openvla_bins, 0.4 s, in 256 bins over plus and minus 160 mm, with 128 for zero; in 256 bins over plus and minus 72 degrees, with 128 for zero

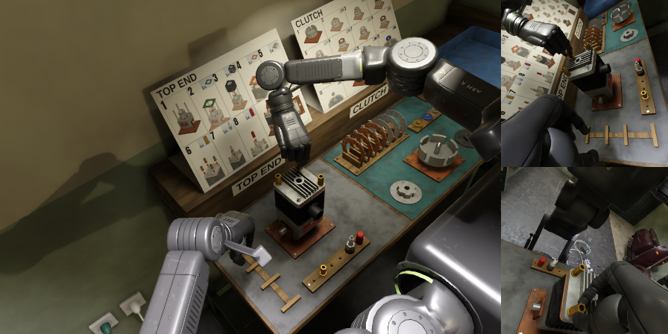R 124 -18 974, 11 69 71, 35 64 -68, 2, tips 14 35 124, 16 57 125, 7 45 62, -10 43 56, -22 42 51. L -12 177 797, 10 69 72, -37 70 -61, 13, tips 15 -27 124, 15 -67 126, 7 -43 74, -10 -40 66, -21 -39 60. Base. Camera 1787, -10 -69 -72

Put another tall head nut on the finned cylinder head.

127 128 129 137 187 190 0 128 128 128 128 128 128 128 128 128 128 128 128 128 128 128 128 128 128 128 128 128 33 128 128 128 128 128 128 128 128 128 128 128 128 128 128 128 128 128 128
